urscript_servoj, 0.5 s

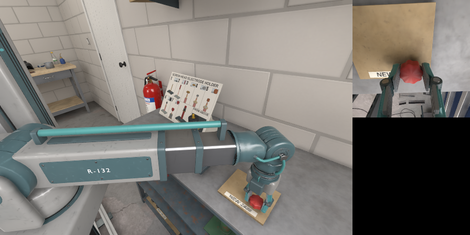R joints -2 86 58 57 0 -86 -38, 624 18 838, 0 0 -100, 64 -77 0, 39. Torso joints 617. Base. Camera 404 -276 1336, -1 87 -50, 100 -4 -9
servoj([-0.0304, 1.4996, 0.058, 0.057, 0.0009, -1.4984, -0.6679])
rq_move(152)
set_torso([0.617])
set_base([0.000, 0.000, 0.0000])

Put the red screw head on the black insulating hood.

servoj([-0.0500, 1.7012, 0.056, 0.056, 0.0020, -1.6983, -1.1868])
rq_move(251)
set_base([0.000, 0.000, -0.0001])
